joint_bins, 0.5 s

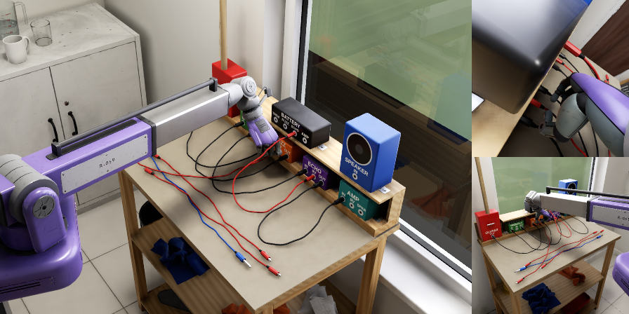R joints -31 85 265 -30 -85 108, 754 317 904, 8 16 -98, 32 -94 -13, 5, tips 17 29 104, 18 64 105, 7 34 79, -8 30 73, -17 30 64. Torso joints 683. Base. Camera 221 -1122 2053, 22 76 -61, 96 -28 0

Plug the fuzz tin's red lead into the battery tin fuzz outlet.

124 148 92 127 133 72 14 128 129 128 128 128 128 128 129 131 128 129 131 127 129 131 128 128 128 128
